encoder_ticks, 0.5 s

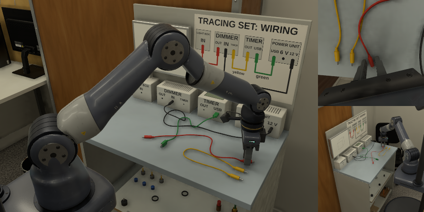R joints 38 61 59 0 61 28, 515 -359 18, 0 0 -100, 92 40 0, 25. Torso joints 534. Base. Camera -305 -578 663, 72 50 -48, 55 -83 -3
2484,2737,2721,2048,2736,2370,25,534,0,0,2048

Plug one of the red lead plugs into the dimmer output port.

2484,2743,2723,2048,2727,2370,0,534,0,0,2048
